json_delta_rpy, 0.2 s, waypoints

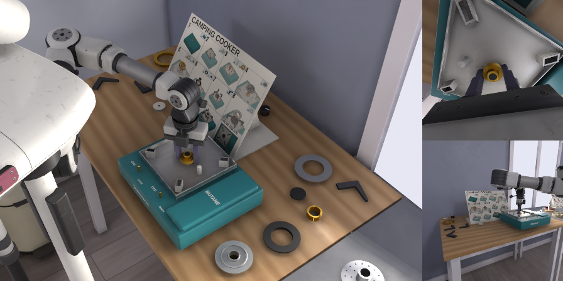R 566 -134 90, 0 0 -100, 30 -95 0, 40. Base. Camera -202 -726 1089, 60 40 -70, 55 -83 -1

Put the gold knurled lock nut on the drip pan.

{"arm": {"position": {"x": -2.3, "y": -0.1, "z": 0.0}, "rotation": {"roll": -0.4, "pitch": 0.3, "yaw": -27.6}, "grip": 0.01}, "base": {"forward": 0.1, "left": 0.0, "turn_left": 0.0}}
